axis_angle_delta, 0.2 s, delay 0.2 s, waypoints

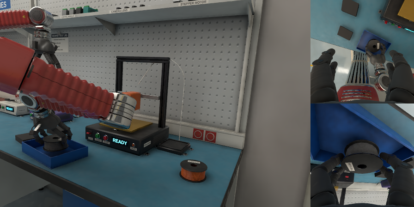R 423 -122 915, 50 6 -87, -12 99 0, 86, tips 19 -52 147, 18 50 146, -18 51 147, -18 -53 146. L 471 -30 1184, 0 0 -100, 0 -100 0, 126, tips 18 74 147, 18 -74 147, -18 -74 147, -18 74 147. Camera -307 -698 1226, 97 20 -15, 21 -98 6

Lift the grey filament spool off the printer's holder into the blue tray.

right position: 0.0 0.0 -2.2; rotation: 0.21 -0.93 0.31 0.2; gripper: 7.2; thumb: 0.0 3.0 -0.3; index: 0.0 -4.4 -0.9; middle: 0.0 -4.4 -0.8; ring: 0.0 4.6 -0.8
left position: -0.1 0.0 0.0; rotation: -0.20 -0.97 0.11 0.1
